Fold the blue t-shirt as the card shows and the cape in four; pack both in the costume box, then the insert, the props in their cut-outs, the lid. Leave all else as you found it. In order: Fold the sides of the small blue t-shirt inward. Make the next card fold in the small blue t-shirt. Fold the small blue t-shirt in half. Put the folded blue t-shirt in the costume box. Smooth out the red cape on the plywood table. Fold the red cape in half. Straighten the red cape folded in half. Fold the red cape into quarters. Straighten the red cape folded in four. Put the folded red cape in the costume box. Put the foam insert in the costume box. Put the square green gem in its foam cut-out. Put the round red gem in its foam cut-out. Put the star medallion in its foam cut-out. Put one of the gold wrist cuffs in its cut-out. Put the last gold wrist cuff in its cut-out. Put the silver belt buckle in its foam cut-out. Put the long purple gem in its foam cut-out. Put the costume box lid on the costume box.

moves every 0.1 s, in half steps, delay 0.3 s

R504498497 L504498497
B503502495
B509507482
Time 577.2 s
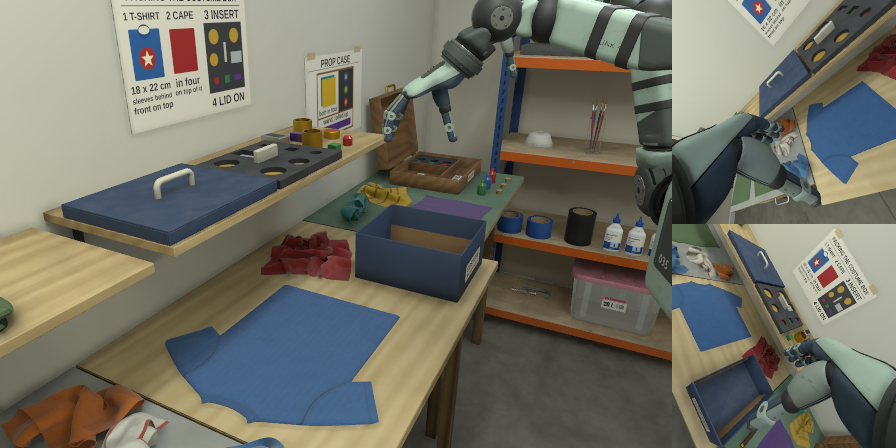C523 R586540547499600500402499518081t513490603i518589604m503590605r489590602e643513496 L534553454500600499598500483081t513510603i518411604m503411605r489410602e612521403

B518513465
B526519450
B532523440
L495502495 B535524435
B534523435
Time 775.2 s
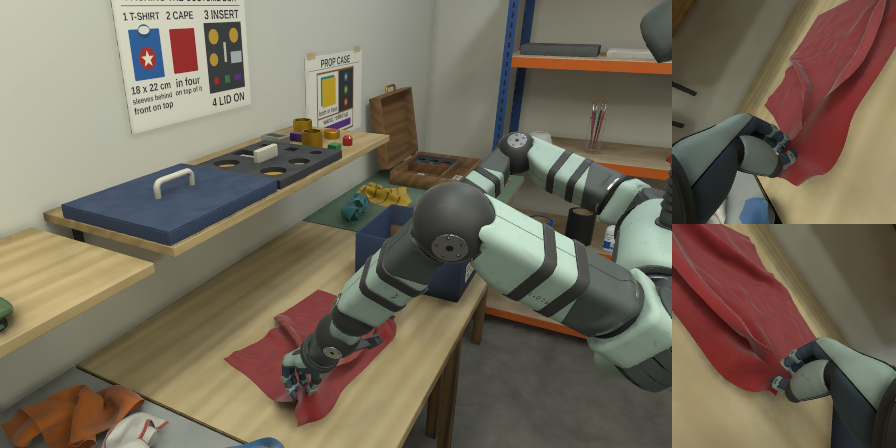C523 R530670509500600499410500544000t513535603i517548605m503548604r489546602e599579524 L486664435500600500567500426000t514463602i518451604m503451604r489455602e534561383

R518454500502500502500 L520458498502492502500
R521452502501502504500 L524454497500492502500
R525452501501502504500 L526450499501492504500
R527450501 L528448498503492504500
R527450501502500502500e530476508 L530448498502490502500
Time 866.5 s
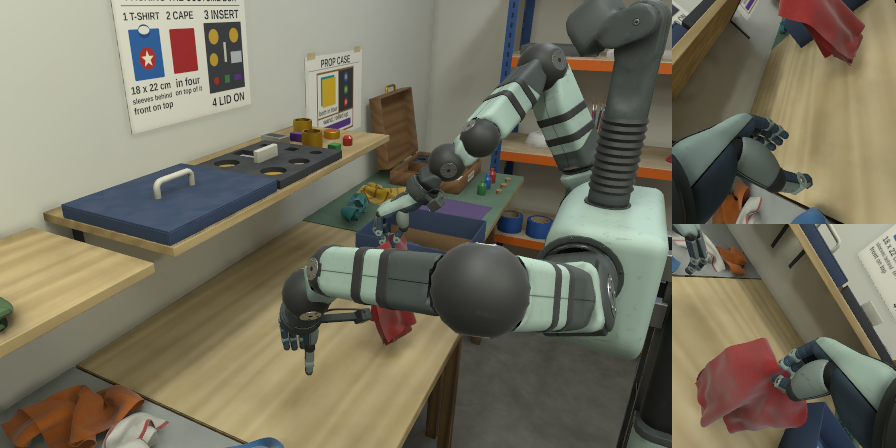C523 R527616487499600501406499535000t511538602i518548605m503548604r489544602e601533511 L486641429500600500528500404055t513495605i518427605m503427605r490426602e534567356

hold
hold
hold
hold
hold
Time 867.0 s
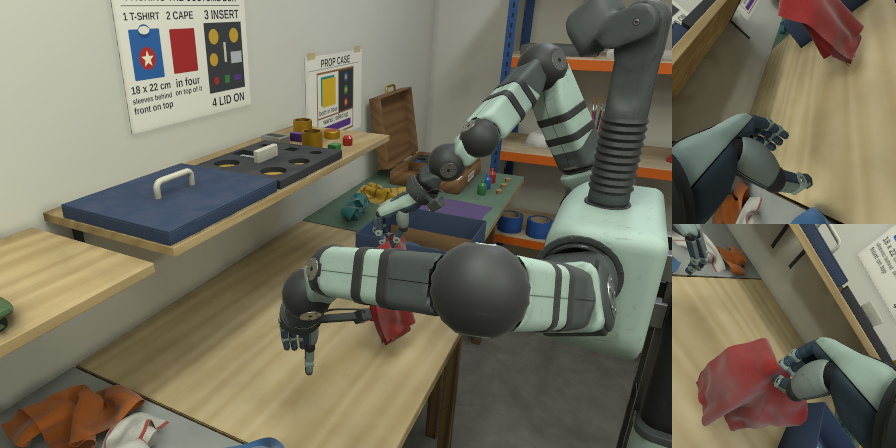C523 R527616487499600501406499535000t511538602i518548605m503548604r489544602e601533511 L486641429500600500528500404055t513495605i518427605m503427605r490427602e534567356

hold
hold
hold
hold
hold
hold
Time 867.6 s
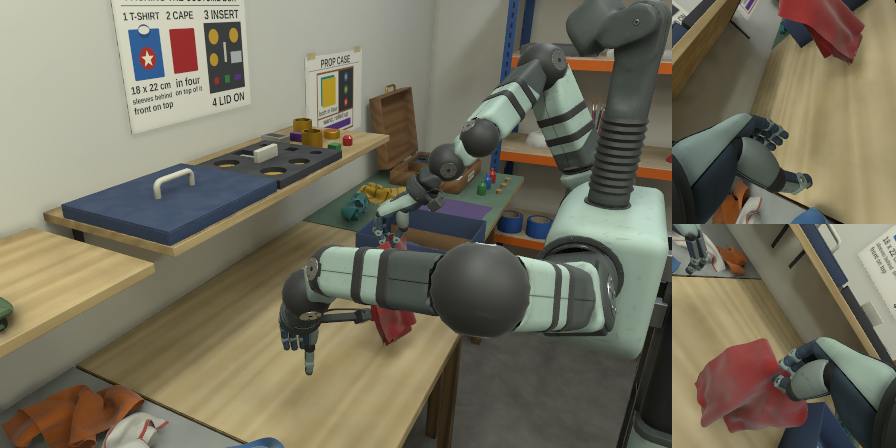C523 R527616487499600501406499535000t511538602i518548605m503548604r489544602e601533511 L486641429500600500528500404055t513495605i518427605m503427605r490426602e534567356

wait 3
R502498502
R498496502500502502500
R493496506501502506500
R489496506504502509500
R486496509504502511500
R480492510505504513500
R476492513505504515500
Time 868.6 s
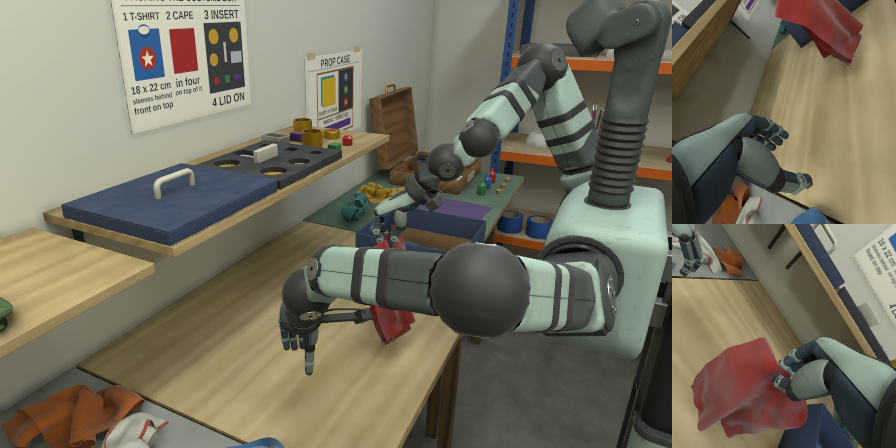C523 R525615488496600502407495536000t511538602i518548605m503548604r489544602e600533510 L486641429500600500528500404055t513495605i518427605m503427605r490426602e534567356

R474494513507504517500
R472494514508504519500
R471494516508504519500
R471496516508504519500
R473498516508504519500
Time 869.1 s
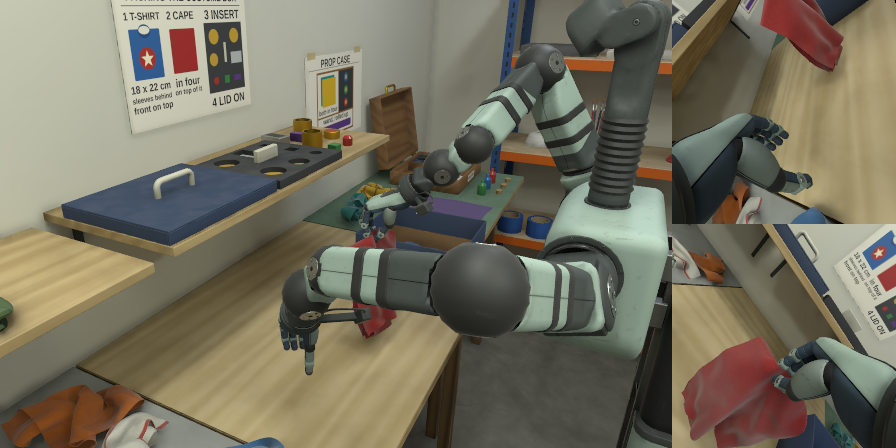C523 R517614492482598508410480538000t511538602i518548605m503548604r489544602e598534506 L486641429500600500528500404055t513495605i518427605m503427605r490427602e534567356

R472500514508504519500
R470500514508504519500
R471500516508504519500e471518488
R473502516508504519500
R473504516508504519500
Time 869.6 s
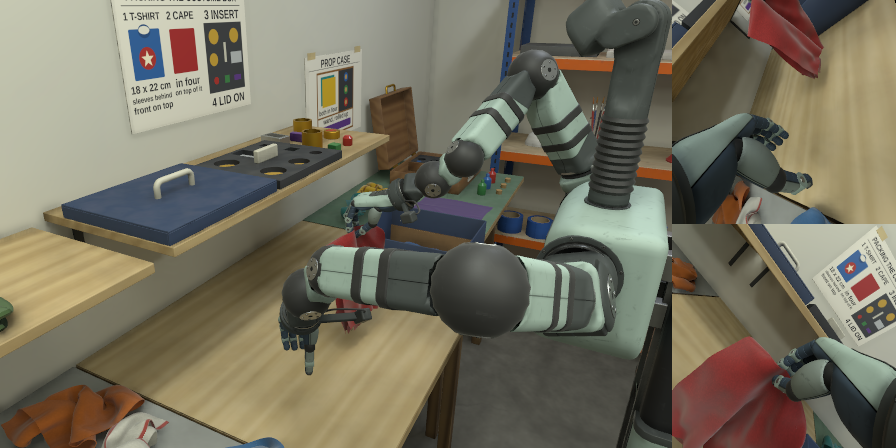C523 R508613496466592517416462540000t511538602i518548605m503548604r489544602e592537501 L486641429500600500528500404055t513495605i518427605m503427605r490427602e534567356

R473504516509504516500e466526493
R471502516509504516500e462532506
R471504516508502519500e461536510
R474506513507502517500e463536510
R478504513507502515500e466536511
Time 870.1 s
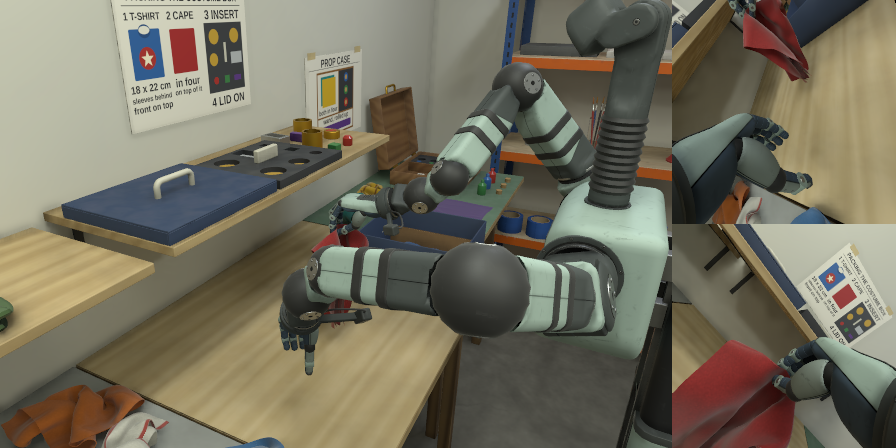C523 R499614500452584526425446539000t511538602i518548605m503548604r489544602e584543500 L486641429500600500528500404055t513495605i518427605m503427605r490426602e534567356

R484502509507502513500e471530510
R489502508504502509500e479524506
R493502506501502506500e486518501
R497502505501502504500
hold
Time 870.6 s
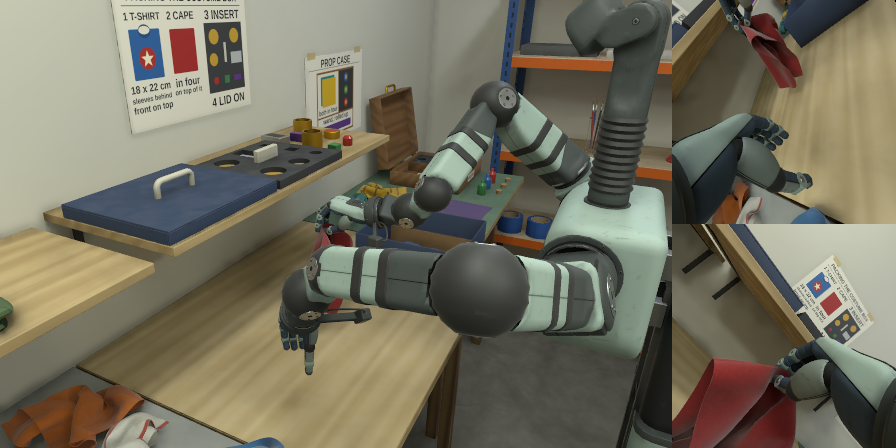C523 R492615504443576531434435536000t511538602i518548605m503548604r489544602e576551502 L486641429500600500528500404055t513495605i518427605m503427605r490426602e534567356

hold
hold
hold
hold
hold
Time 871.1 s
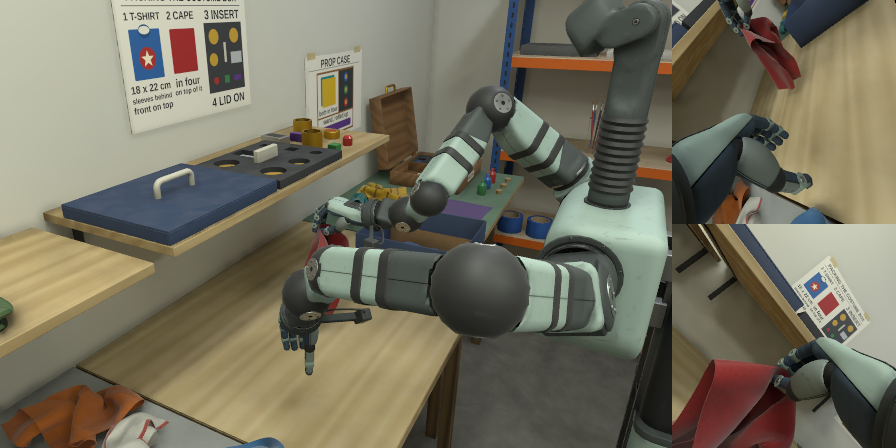C523 R491615504442575532435433536000t511538602i518548605m503548604r489544602e576552502 L486641429500600500528500404055t513495605i518427605m503427605r490426602e534567356

hold
hold
hold
hold
hold
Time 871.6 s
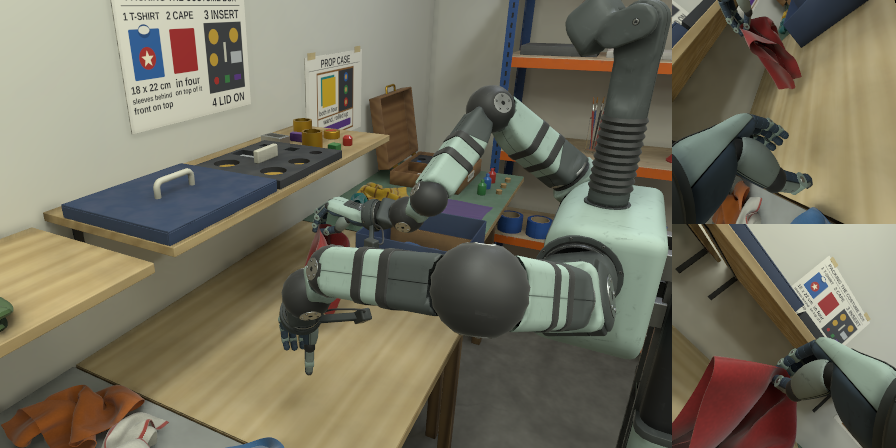C523 R491615504442575532435433536000t511538602i518548605m503548604r489544602e576552502 L486641429500600500528500404055t513495605i518427605m503427605r490427602e534567356

hold
hold
hold
hold
hold
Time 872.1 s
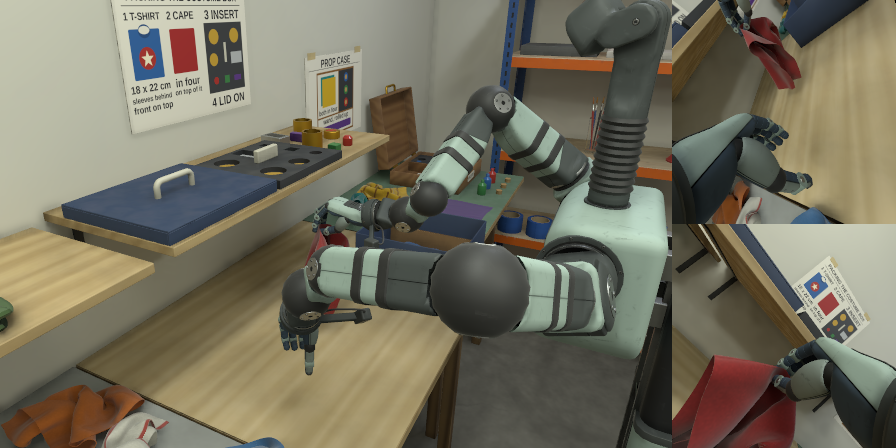C523 R491615504442575532435433536000t511538602i518548605m503548604r489544602e576552502 L486641429500600500528500404055t513495605i518427605m503427605r490426602e534567356

hold
hold
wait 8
R506496499
R511492496
R519488492500500498500
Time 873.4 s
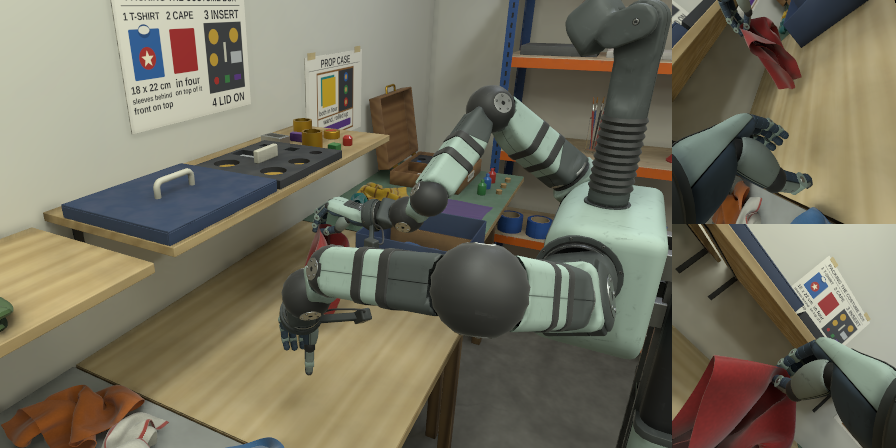C523 R491615504442575532435433536000t511538602i518548605m503548604r489544602e576552502 L486641429500600500528500404055t513495605i518427605m503427605r490426602e534567356

R526486489
R534484485499500496500
R537484482499500494500
R539484482497500496500
R541488481497500496500e521478483
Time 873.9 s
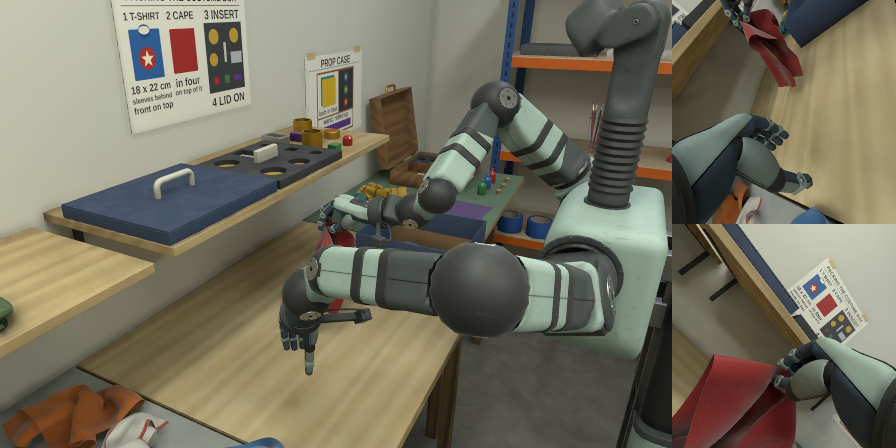C523 R496613501443576532434435537000t511538602i518548605m503548604r489544602e578548501 L486641429500600500528500404055t513495605i518427605m503427605r490426602e534567356

R541492480497500495500e525474472
R541496480497500495500e523478475
R541498480497500495500e518486486
R541500481499500494500
R541500481497500495500
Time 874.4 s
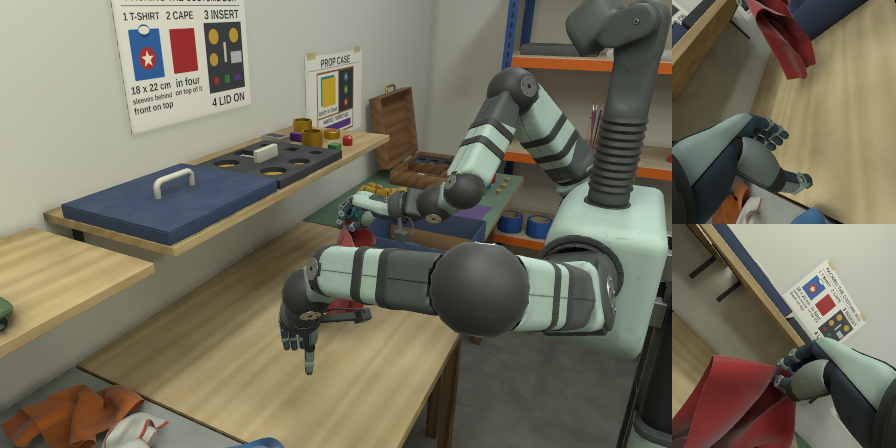C523 R505610496446579530431438538000t511538602i518548605m503548604r489544602e584543497 L486641429500600500528500404055t513495605i518427605m503427605r490426602e534567356

R541502480496500493500e520486480
R537504482497500495500e525484471
R532506485497500496500e518490476
R521504492499500496500
R511502496
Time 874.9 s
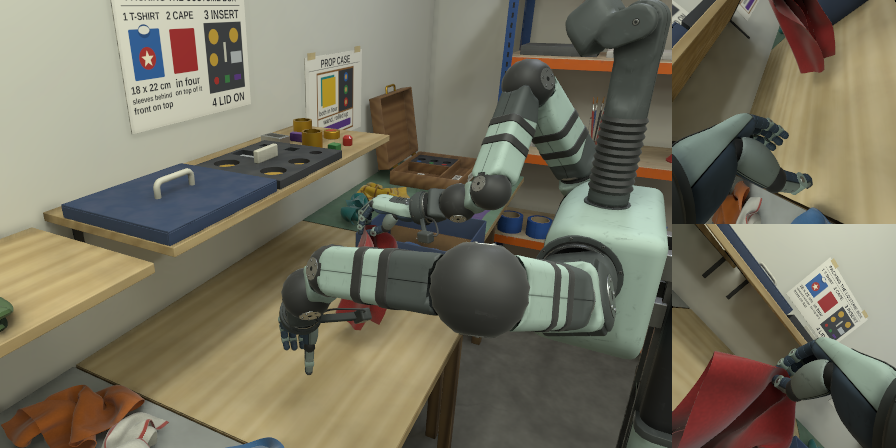C523 R517611490451583527427444540000t511538602i518548605m503548604r489544602e590538491 L486641429500600500528500404055t513495605i518427605m503427605r490426602e534567356

R508500498
hold
hold
hold
hold
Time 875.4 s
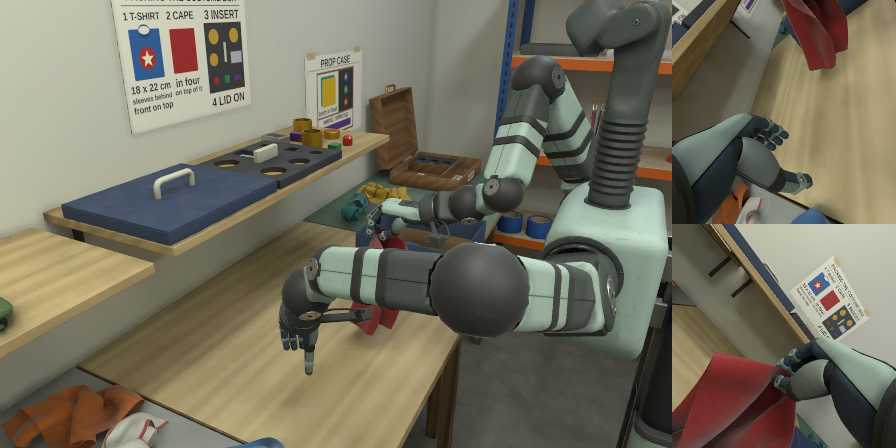C523 R520612489452584527426445540000t511538602i518548605m503548604r489544602e592537490 L486641429500600500528500404055t513495605i518427605m503427605r490426602e534567356

hold
hold
hold
hold
hold
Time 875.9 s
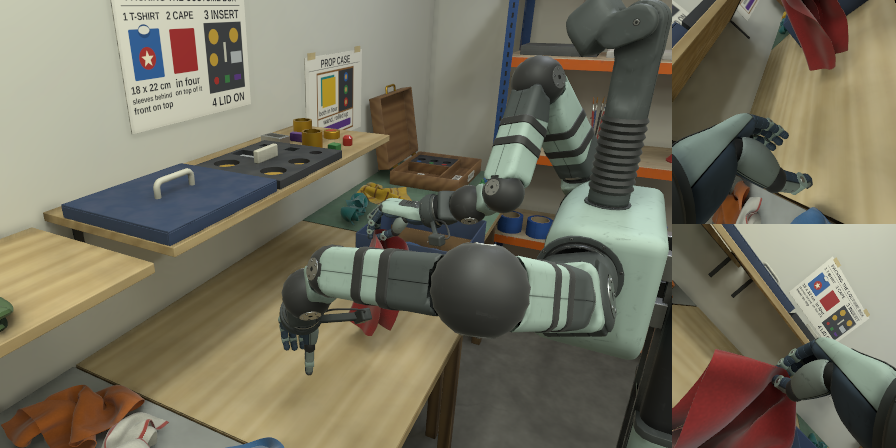C523 R520612488452584527426445540000t511538602i518548605m503548604r489544602e592537490 L486641429500600500528500404055t513495605i518427605m503427605r490426602e534567356

hold
hold
hold
hold
hold
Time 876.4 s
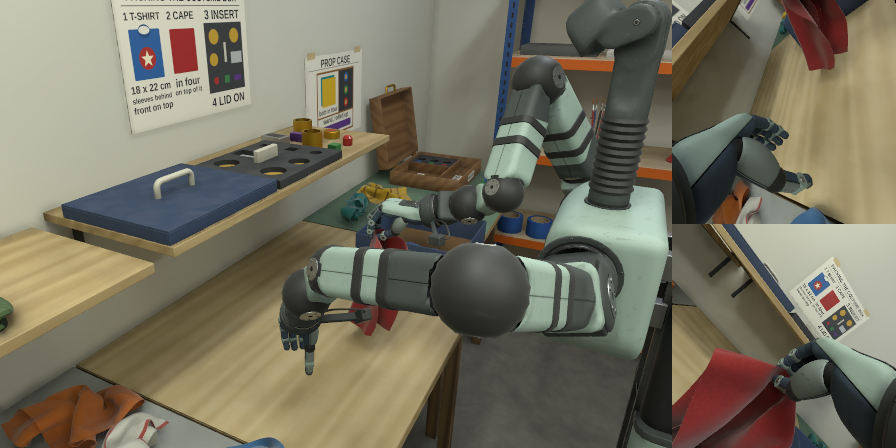C523 R520612488452584527426445540000t511538602i518548605m503548604r489544602e592537490 L486641429500600500528500404055t513495605i518427605m503427605r490427602e534567356

hold
Re488506513
Re478512525
Re477514529
R502500502
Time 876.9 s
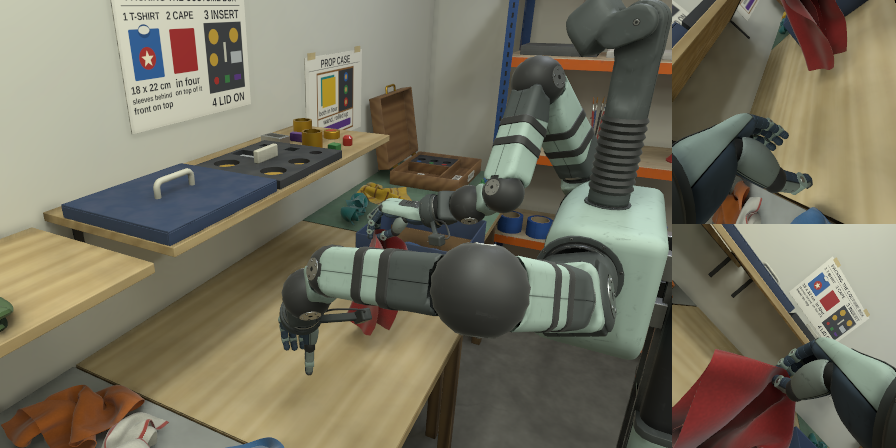C523 R520612488452584527426445540000t511538602i518548605m503548604r489544602e592537490 L486641429500600500528500404055t513495605i518427605m503427605r490426602e534567356

R500502502
R500508502e496502493
R498512502498500500500
R495516505e481514506
R491522506e467526519
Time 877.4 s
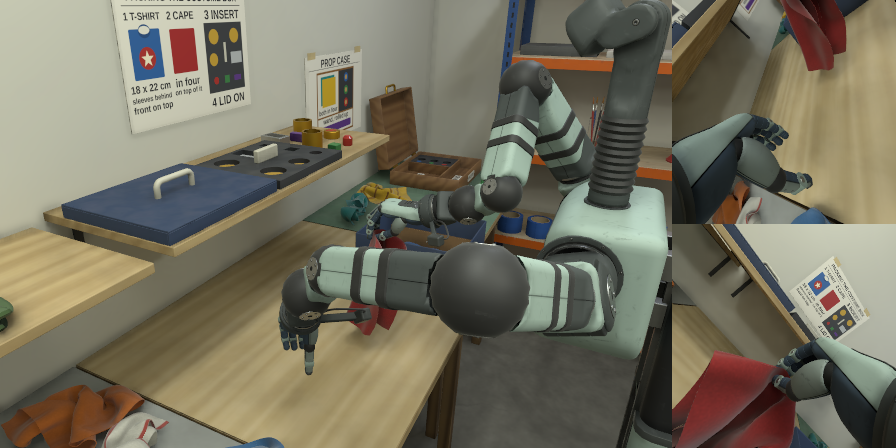C523 R519613489452584527426445540000t511538602i518548605m503548604r489544602e588540494 L486641429500600500528500404055t513495605i518427605m503427605r490427602e534567356

R487526509e460534524
R484532511498500498500e465532519
R482536512e471528510
R480536512498500498500
R476538513497500496500
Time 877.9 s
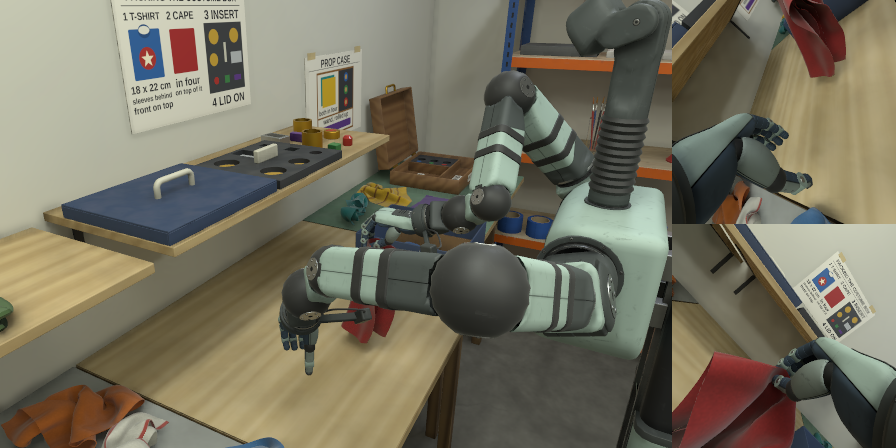C523 R516619490453584526426446540000t511538602i518548605m503548604r489544602e582545497 L486641429500600500528500404055t513495605i518427605m503427605r490426602e534567356

R473538518497500495500e473534528
R473538518497500495500e474536534
R471536520497500495500e480532531
R471536518496500493500
R471534518494500493500
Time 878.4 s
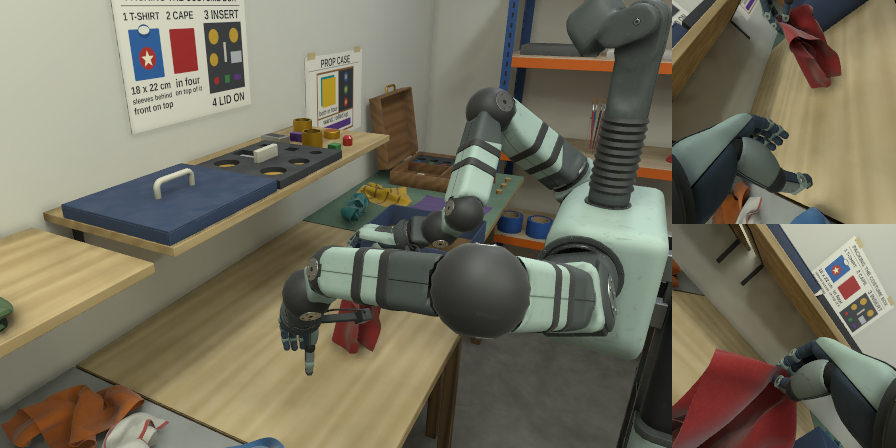C523 R508631495457587524424451542000t511538602i518548605m503548604r489544602e574554503 L486641429500600500528500404055t513495605i518427605m503427605r490426602e534567356

R471534518494500493500
R471536518494500491500
R469536519494500489500
R469536519491500487500
R471536518491498487500
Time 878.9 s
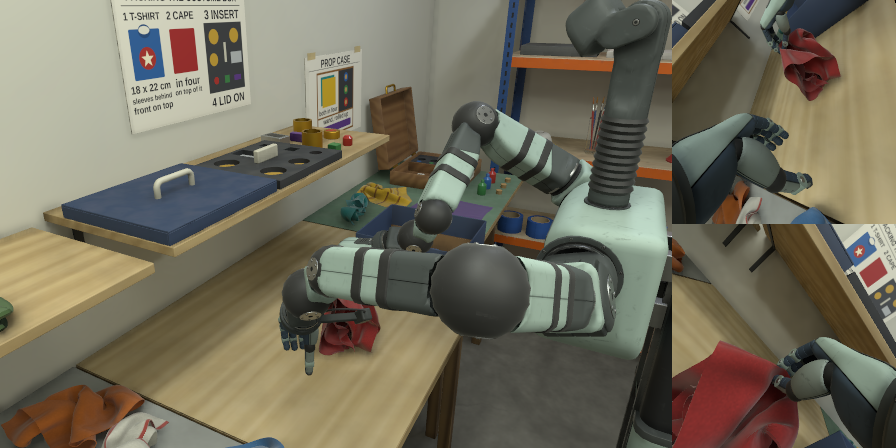C523 R499641499464591520420459544000t511538602i518548605m503548604r489544602e570562509 L486641429500600500528500404055t513495605i518427605m503427605r490426602e534567356

R471534518493498487500
R471534518493500487500
R469536517491500487500
R469536519491500486500
R469536519491500484500
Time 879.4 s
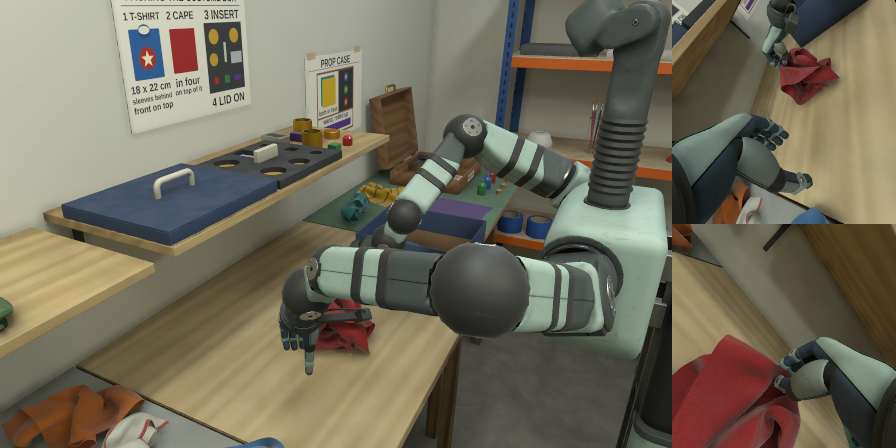C523 R491652504476596514416472546000t511538602i518548605m503548604r489544602e567569514 L486641429500600500528500404055t513495605i518427605m503427605r490426602e534567356

R469536519490500482500
R471536518490500482500
R473532516491500484500
R475530515491500486500
R478526515491500486500
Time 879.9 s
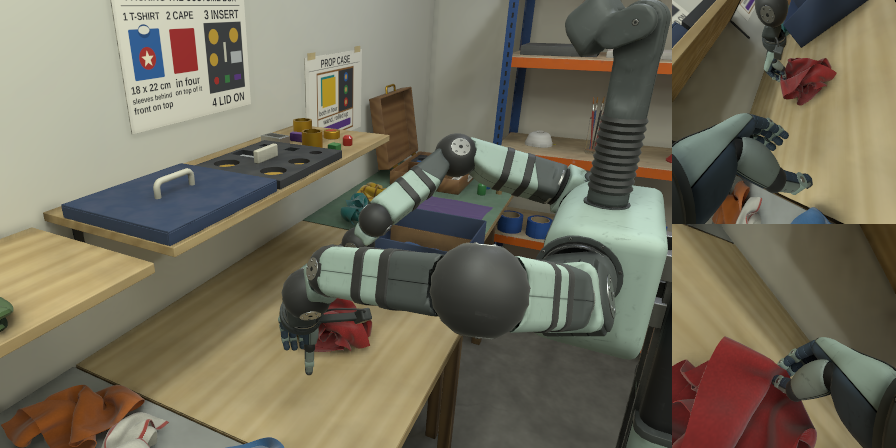C523 R482662509492600505413491548000t511538602i518548605m503548604r489544602e563580513 L486641429500600500528500404055t513495605i518427605m503427605r490427602e534567356

R482522514493500487500
R486516511494500491500
R491512508495500495500
R497508505497500496500
R498504502
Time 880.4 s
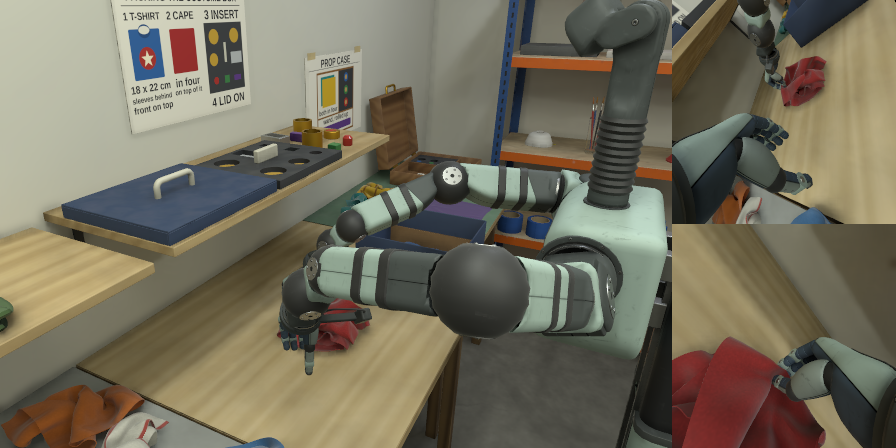C523 R476669512505600498413505548000t511538602i518548605m503548604r489544602e560591508 L486641429500600500528500404055t513495605i518427605m503427605r490427602e534567356

R500500502500500500500
hold
R507498503500500500500
hold
hold
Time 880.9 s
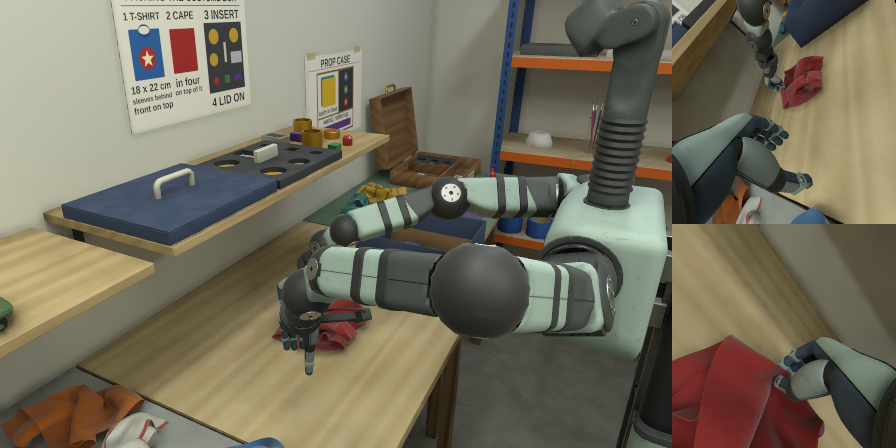C523 R474671513507600496413508548000t511538602i518548605m503548604r489544602e559598504 L486641429500600500528500404055t513495605i518427605m503427605r490426602e534567356

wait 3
Rm500496499 Lt500498500i500502500r500501500
R504500501t502504498i499495498m500498499r500502500 Lt500493500i500504500m500502500
Rt502496502i500499500m500499501r500504500 L502498502t500498500i500501500m500500501
R506502499t501492503i500500501m500500501r500504500 L500498502m500501500r500501500
R504504501t502492503r500503500 L499498504t500502500
R504506501i500501500m500501500 L497498507m500501500
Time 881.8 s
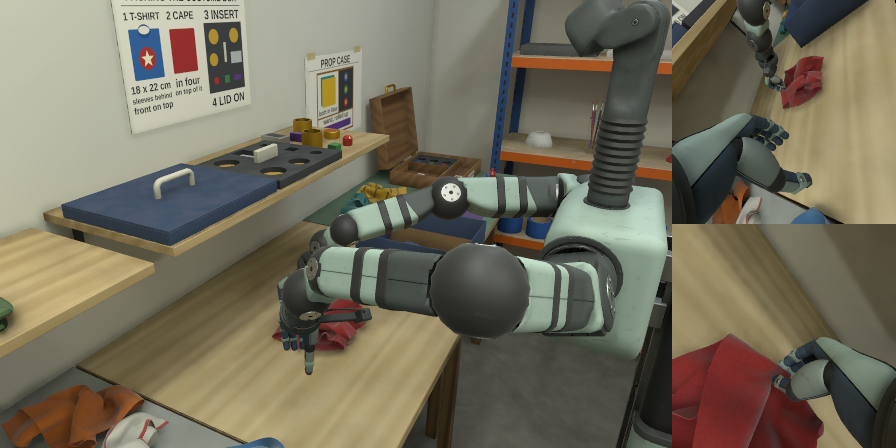C523 R474671513507600496413509548000t511537602i517548605m503548604r489545602e559598504 L486641429500600500528500404050t513491605i518430605m503428605r490427602e534567356

R504504501t500496500i500502500m500503500r500503500 L497498507t500499500i500502500m500502500r500502500
R504502499500500498500t500494500i500506500m500506500r500506500 L497498507t500495500i500503500m500501500
Rt500492499i500509500m500509500r500508500 L496498511t500499500i500501500r500501500
R504498501r500507500 L495498513500498500500m500501500r500501500
Rm500504500 L497498515
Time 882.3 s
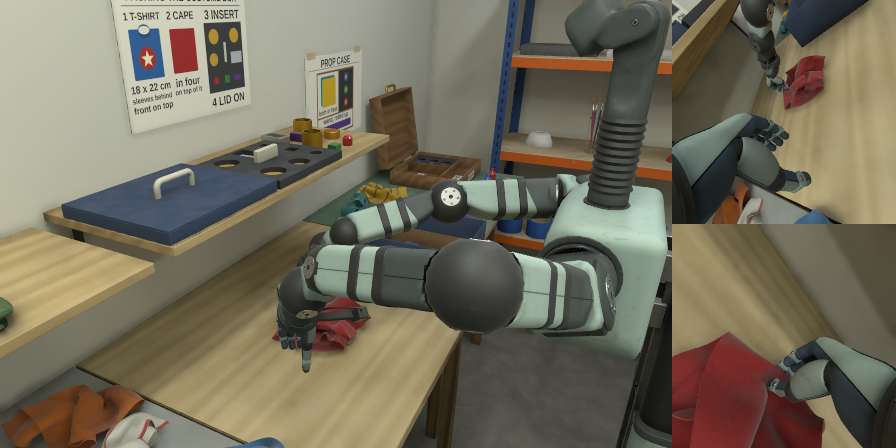C523 R474673513508600496413509548009t513529605i518549605m503550605r489550602e559601502 L484641431500600500528500404050t513492605i518430605m503429605r490429602e533566358

Rt500498500 L497498517500498500500
R504494501500500502500t500498500i500502500m500502500r500502500 L498498521t500497500i500503500m500503500r500503500
R506490501501498504500t500495500i500504500m500504500r500504500 L497498523500496502500t500499500i500501500m500501500r500504500
R509482502503496504500 L494498530500494502500t500493500i500504500m500502500
R511466504503496505500 L493500538500494500500t500498500i500502500m500502500
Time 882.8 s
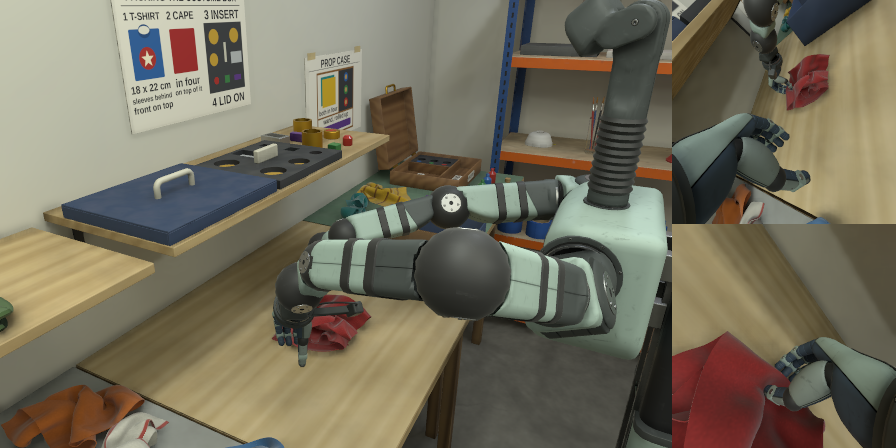C523 R474673513508600496413509548024t513521604i518558605m503558605r489558602e559602501 L482641435500600500529500404048t512491605i518430605m503430605r490430602e530565362

R513456503504494507500 L493502544500494500500t500496500i500503500
R515450503504492509500 L493504548500494500500t501491499i500506500m500504500
R517452505504490507500 L493504548500492502500t500498500i500502500m500502500r500503500
R520458506501486504500 L493504548500492502500t500501500m500502500r500504500
R524464507500480502500 L495504546500494500500t500496500i500503500m500502500
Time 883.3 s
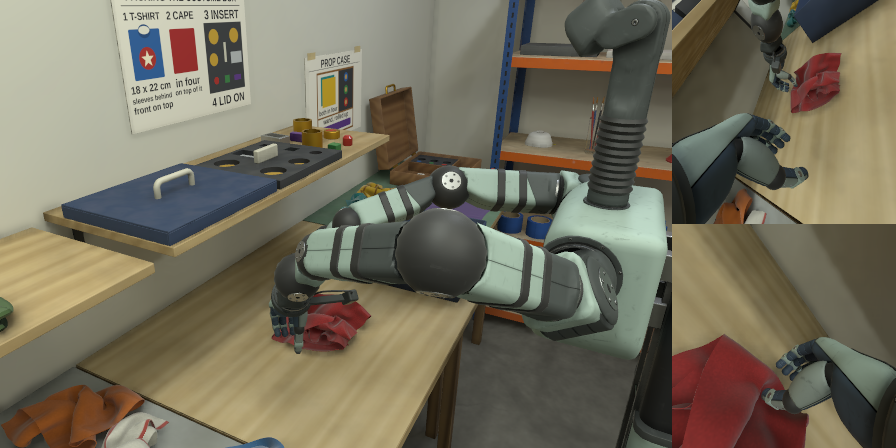C523 R475667514504600498411504545032t513517604i518561605m503562605r489562602e560591508 L480641443500600500533500406040t513486605i518434605m503433605r490434602e527563369

R529468514500476500500 L495504546500492500500t499500500i500501500m500501500r500501500
R537468519498476500500 L497506546500492500500t500499500r500501500
R544468524498476500500 L495506548500492502500t500502500i501500500m500502500
R546472525500476500500 L497508546500492502500i500501500
R548476527500476500500 L497508544500494502500
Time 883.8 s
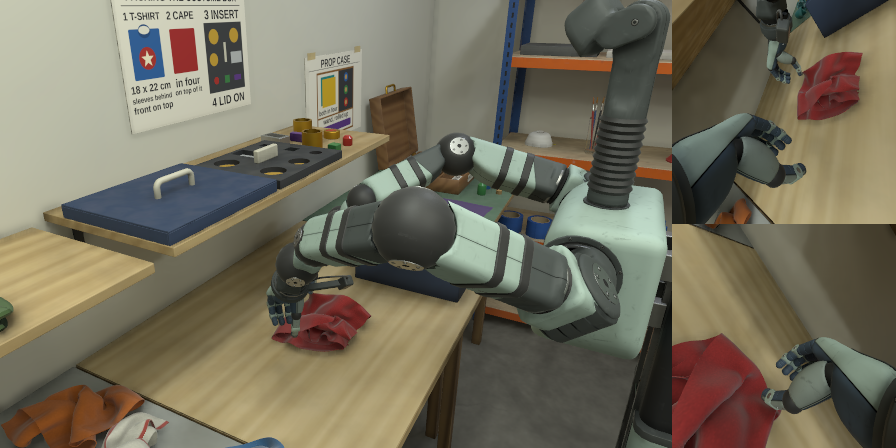C523 R481655516500600500404500528032t513517604i518561605m503562605r489562602e568575523 L478643457500600500541499409031t513481604i518438605m503437605r490437602e521561383

R548478527500478500500 L498508539500494500500
R544482526500482498500 L499506533500494500500
R537486523500486498500 L499504527500496500500
R532488518500488500500 L498502523502496500500
R525492513500490500500 L501502516
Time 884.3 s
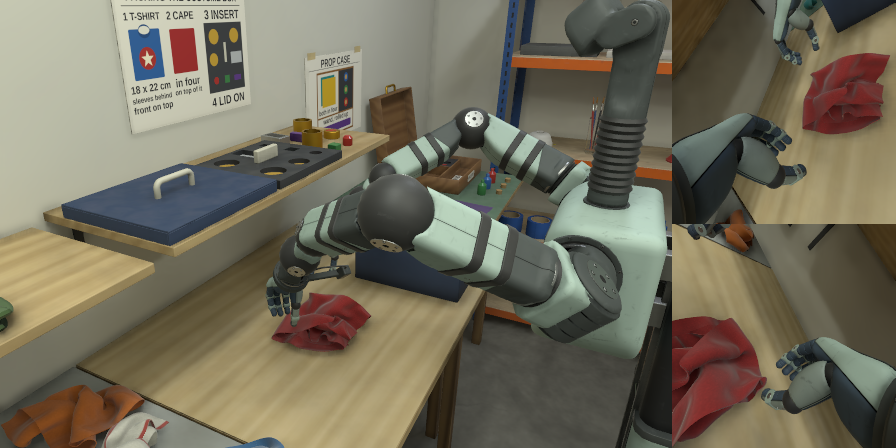C523 R493649523500600500400500507032t513517604i518561605m503562605r489562602e579566536 L476646469500600499546499411032t513483604i518439605m503438605r490438602e518562394

R516494509 L502502510500498502500
R511498504500498500500 L501500506
hold
R502498502
hold
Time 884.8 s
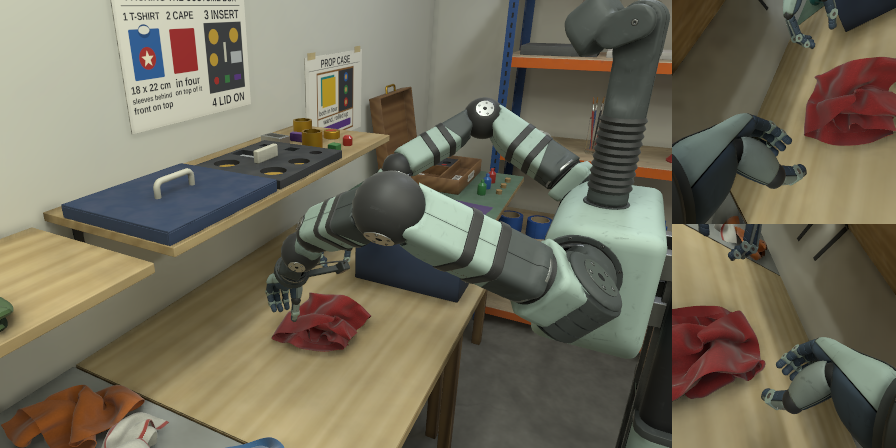C523 R499647527500600500400500499032t513517604i518561605m503562605r489562602e584563540 L476647474500600500549500413032t513483604i518439605m503438605r490438602e517563398

R502498500
Ri500499500r500499500
R497500496500502500500t500505500i500496500m500498500
R491502494500504500500t500501500i500499500m500499500
R484504489500506500500t500503500i500498500m500498500
R477506486498508500500t500499500i500501500m500499500
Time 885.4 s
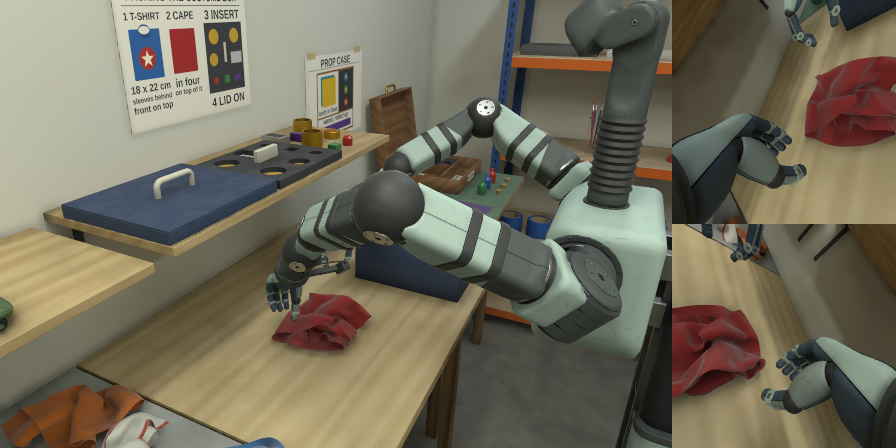C523 R499647527500600500400500499031t513518604i518560605m503561605r489561602e584563540 L476647474500600500549500413032t513483604i518439605m503438605r490438602e517563398

R468508482500512500500e469524478
R463510481500514500500
R459516480500516500500m500501500
R459518480500520500500
R463520481500520502500
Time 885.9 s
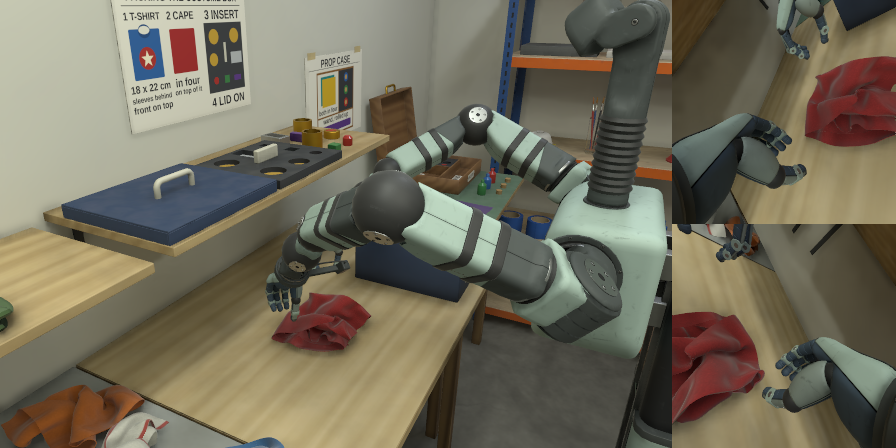C523 R491649523501600500400501508029t513519604i518560605m503560605r489561602e577568534 L476647474500600500549500413032t513483604i518439605m503438605r490438602e517563398

R469522486500520502500
R476524491500520502500
R480528494500518500500
R483532497500518500500
R488534500500518500500
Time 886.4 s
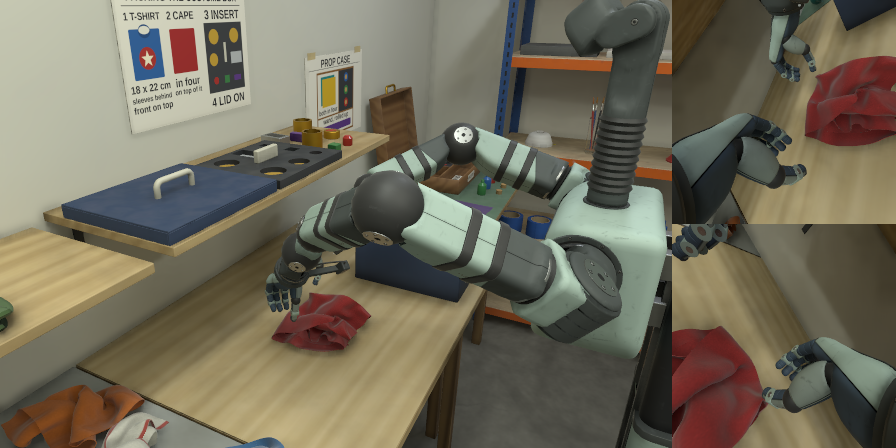C523 R481655519500600499404500526029t513518604i518560605m503561605r489561602e567576523 L476647474500600500549500413032t513483604i518439605m503438605r490438602e517563398

R490536502500518502500
R495534503500516502500
R501528504500512500500
R506524509500510500500
R511520516500508500500
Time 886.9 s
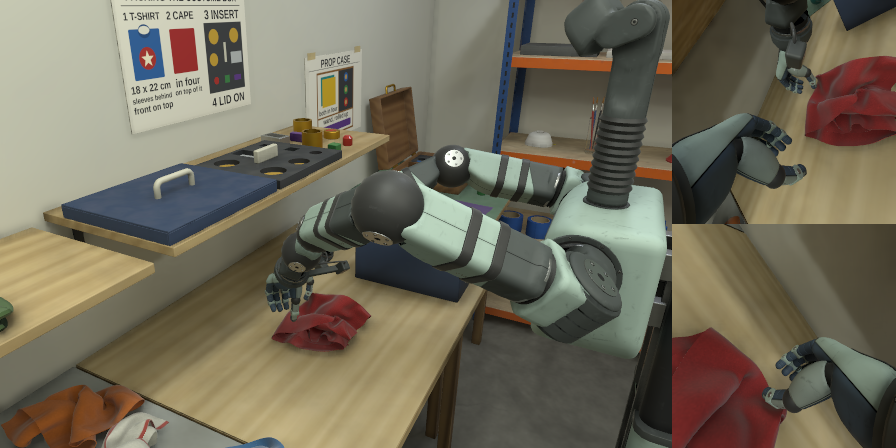C523 R477664519500600499409500541029t513518604i518560605m503561605r489561602e563585517 L476647474500600500549500413032t513483604i518439605m503438605r490438602e517563398

R512516520500506500500
R512516520
R511514516500502500500
R509512514
R509508513
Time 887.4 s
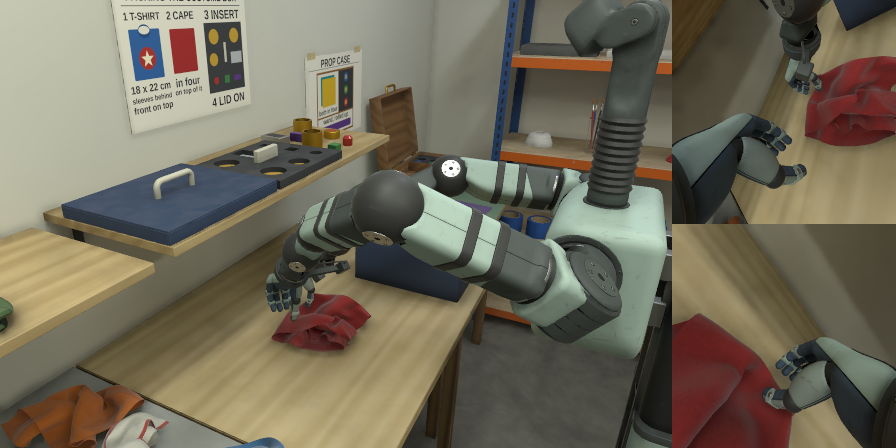C523 R478670522500600499412501548029t513518604i518560605m503561605r489561602e562590516 L476647474500600500549500413032t513483604i518439605m503438605r490438602e517563398

R508504511
R506502507
R505502505
R505500503
hold
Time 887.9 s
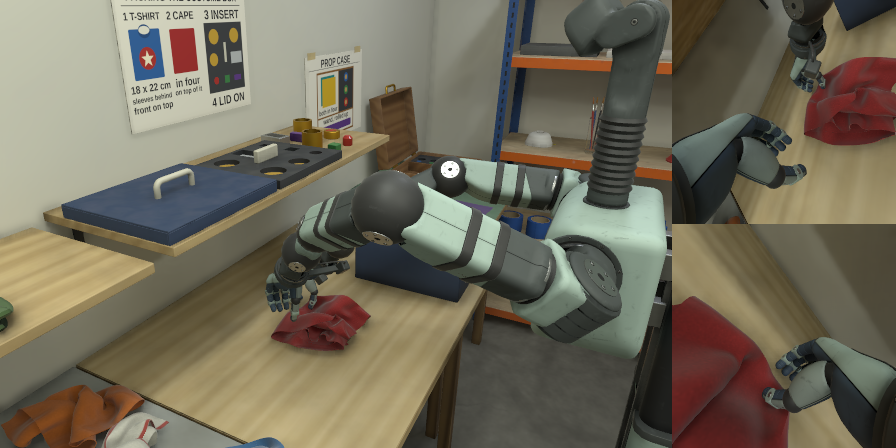C523 R479673525501600499412501548029t513518604i518560605m503561605r489561602e562591519 L476647474500600500549500413032t513483604i518439605m503438605r490438602e517563398

hold
R502500502
R502502502
R504504499
R504506499
R504506501
R504504501
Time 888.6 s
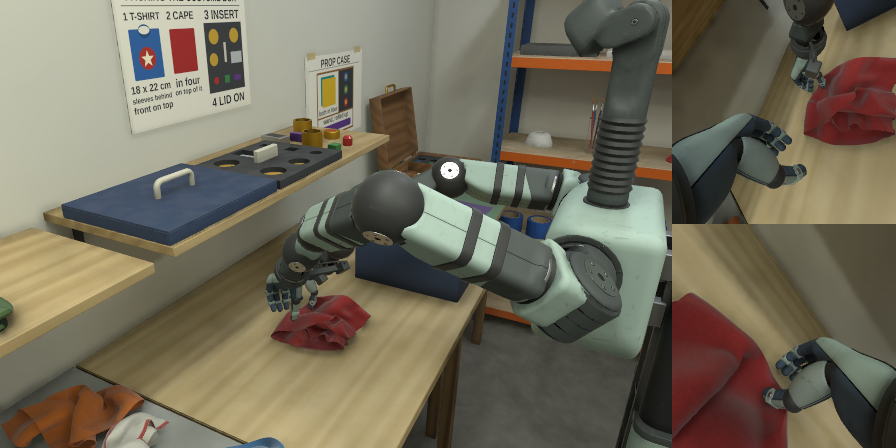C523 R479674526500600499412501548029t513518604i518560605m503561605r489561602e562592519 L476647474500600500549500413032t513483604i518439605m503438605r490438602e517563398

R504504501
R504506501
hold
Rt499500501
hold
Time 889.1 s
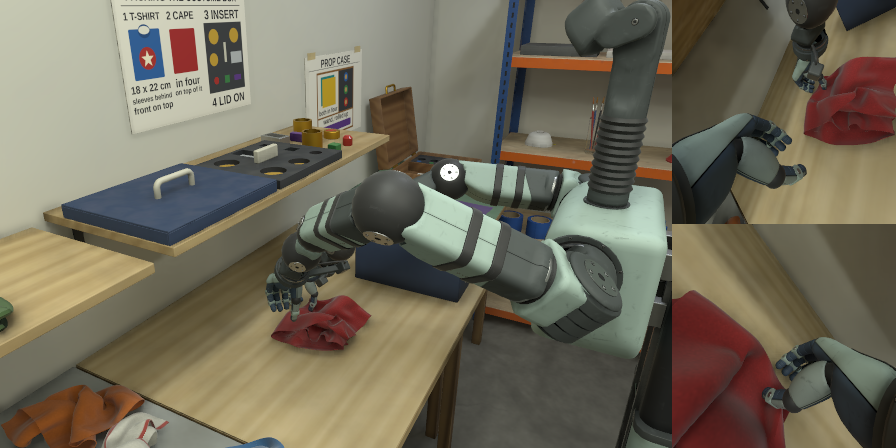C523 R479675526500600499412501548029t513518604i518560605m503561605r489561602e562593519 L476647474500600500549500413032t513483604i518439605m503438605r490438602e517563398

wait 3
Rt500502500i500498500m500498500r500499500
Rt500504500m500499500r500495500
Rt500509498i500495499m500498499r500493500
Rt500503500i500497500m500498500r500498500
Rt500504499i500498500m500499500r500497500
R504504501t501509498i500496499m500498500r500497500
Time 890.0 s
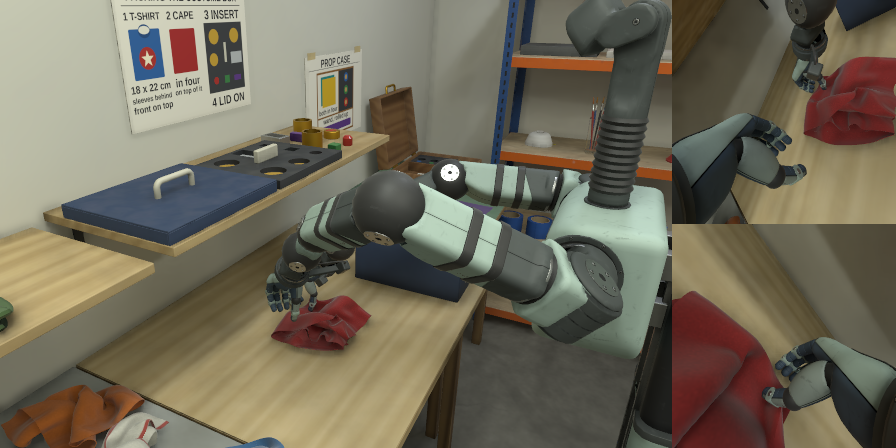C523 R479675526501600499412501548027t513519605i518558605m503559605r489558602e562593519 L476647474500600500549500413032t513483604i518439605m503438605r490438602e517563398

Rt501516496i500492498m500496499
R502504502t501515496m500495499
Rt501511497i500494498m500496499r500498500
R504502499i500495499m500496500r500497500
Rt500504499r500497500
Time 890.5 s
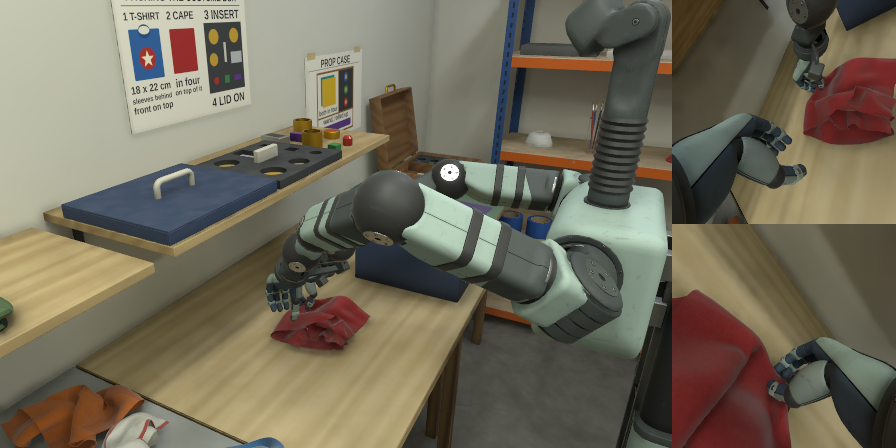C523 R479675526501600499412501548007t514533602i518551604m503555604r489553602e562593519 L476647474500600500549500413032t513483604i518439605m503438605r490438602e517563398

R504504499t500501500i499497499m500498500
Rt499499501i499498500r500497500
R506506499t499496501i500499500
Rt499495502i500500501m500501501
Rt499495502i500501501
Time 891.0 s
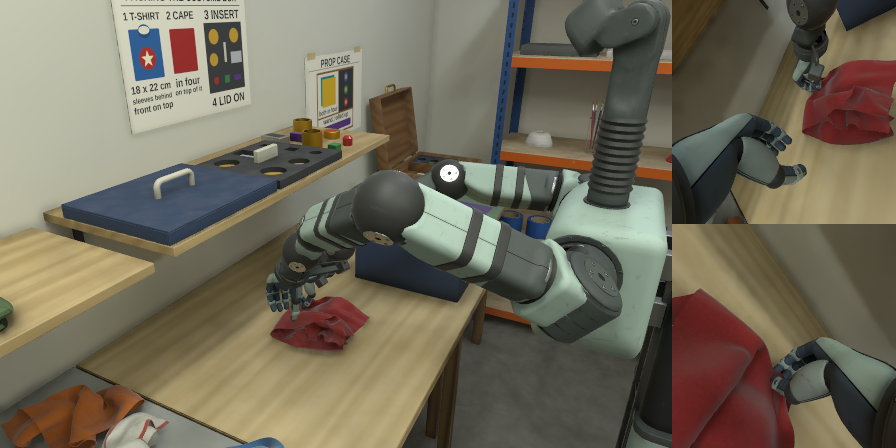C523 R479675526500600499412500548002t514536601i517549604m503551604r489549602e562593519 L476647474500600500549500413032t513483604i518439605m503438605r490438602e517563398

Rt500497502
Ri501500500r500499500
Rt500498501i500499500m500499500
Rt500503499i500496499m500497500r500498500
Rt501508497i499493498m500496499
R506506499t501510496i500492497m500496498
Rm500497499
Rr500499500
